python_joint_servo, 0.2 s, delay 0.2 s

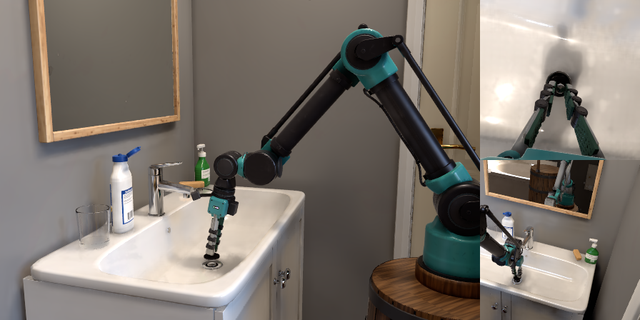R joints -46 34 139 0 78 0, 674 432 758, 15 15 -98, 71 -71 0, 19. Camera -489 933 1228, 88 -45 -16, -45 -89 0
arm.servo_j([-0.795, 0.594, 2.432, -0.003, 1.356, 0.008])
arm.gripper.move(0.019)

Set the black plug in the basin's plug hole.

arm.servo_j([-0.797, 0.606, 2.447, -0.004, 1.356, 0.010])
arm.gripper.move(0.012)
